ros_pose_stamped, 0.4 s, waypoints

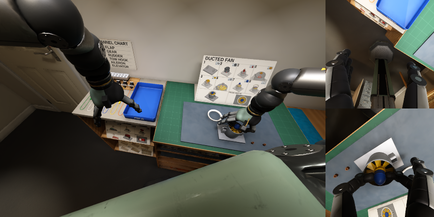R 291 -476 933, 1 0 -100, 80 60 1, 19, tips 0 -19 128, 23 78 146, 0 18 130, -23 78 145. L 405 68 1121, 0 0 -100, 0 -100 0, 126, tips 0 76 145, 23 -74 147, 0 -74 147, -23 -74 147. Base. Camera 125 -23 1469, 59 -17 -79, -28 -96 0
right_pose: {position: {x: 0.2913, y: -0.4757, z: 0.9325}, orientation: {x: 0.446, y: 0.895, z: 0.003, w: 0.003}}
right_gripper: {position: 0.0192}
right_thumb: {thumb_x: 0.0000, thumb_y: -0.0193, thumb_z: 0.1282}
right_index: {index_x: 0.0230, index_y: 0.0778, index_z: 0.1455}
right_middle: {middle_x: 0.0000, middle_y: 0.0176, middle_z: 0.1300}
right_ring: {ring_x: -0.0230, ring_y: 0.0780, ring_z: 0.1447}
left_pose: {position: {x: 0.4053, y: 0.0676, z: 1.1208}, orientation: {x: -1.000, y: 0.000, z: 0.002, w: 0.001}}
left_gripper: {position: 0.1261}
left_thumb: {thumb_x: 0.0000, thumb_y: 0.0757, thumb_z: 0.1449}
left_index: {index_x: 0.0230, index_y: -0.0740, index_z: 0.1466}
left_middle: {middle_x: 0.0000, middle_y: -0.0740, middle_z: 0.1466}
left_ring: {ring_x: -0.0230, ring_y: -0.0740, ring_z: 0.1466}
base: {forward: 0.0000, left: 0.0000, turn_left: 0.000}

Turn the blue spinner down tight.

right_pose: {position: {x: 0.2917, y: -0.4756, z: 0.9322}, orientation: {x: 0.442, y: 0.897, z: 0.004, w: 0.003}}
right_gripper: {position: 0.0182}
right_thumb: {thumb_x: 0.0000, thumb_y: -0.0203, thumb_z: 0.1282}
right_index: {index_x: 0.0230, index_y: 0.0785, index_z: 0.1447}
right_middle: {middle_x: 0.0000, middle_y: 0.0176, middle_z: 0.1301}
right_ring: {ring_x: -0.0230, ring_y: 0.0781, ring_z: 0.1446}
left_pose: {position: {x: 0.4052, y: 0.0676, z: 1.1209}, orientation: {x: -1.000, y: 0.000, z: 0.001, w: 0.002}}
